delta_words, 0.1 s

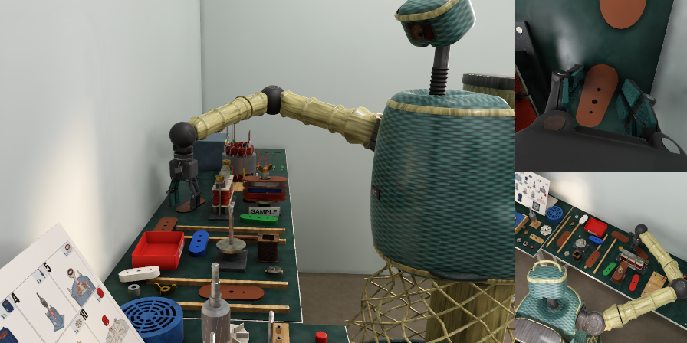R -239 505 1416, 0 100 1, -93 -1 36, 67. Base. Camera 534, 0 27 96, 100 -2 0

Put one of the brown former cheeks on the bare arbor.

R right 1 down 7 tipnear 1 cw 1 B500500500
